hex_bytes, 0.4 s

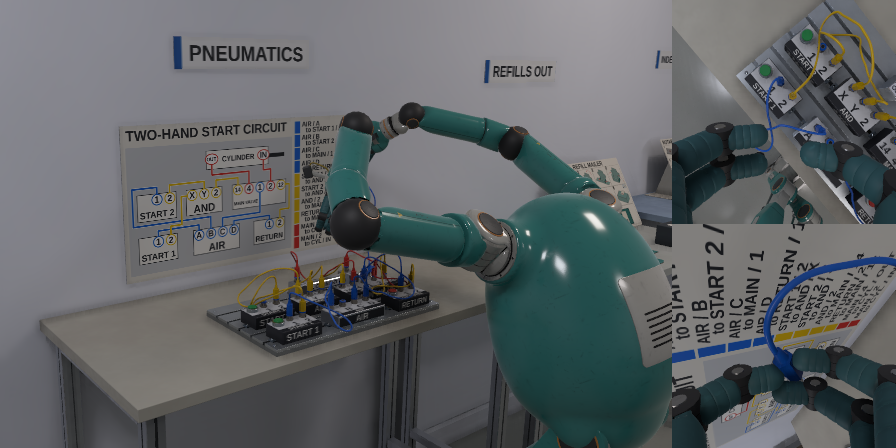R 26 295 2061, -78 52 34, 50 85 -15, 0, tips 0 -9 130, 12 14 131, -12 -1 128. L -19 388 1529, -28 96 1, 6 0 100, 22, tips 0 20 129, 12 -19 131, -12 -19 131. Base. Camera 1489, 0 24 97, 100 -2 0

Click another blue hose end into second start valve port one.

8037A18028178227FAFFF8007A2858800848841800845839800800800800800800D42800800800800800800800800800800800800
